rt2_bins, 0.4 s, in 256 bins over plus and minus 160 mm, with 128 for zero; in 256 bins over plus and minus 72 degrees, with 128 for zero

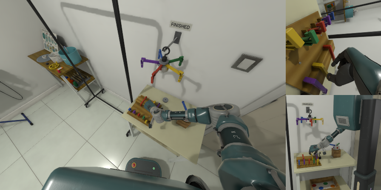R 550 -4 72, 61 -24 -75, 42 91 5, 11, tips 15 28 125, 15 66 125, 6 43 74, -10 40 66, -22 39 59. Base. Camera 128 8 788, 60 8 -80, 13 -99 0

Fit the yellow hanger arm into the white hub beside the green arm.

0 128 129 126 128 128 128 224 128 128 128 128 128 128 128 128 128 128 128 128 128 128 128 128 128 128
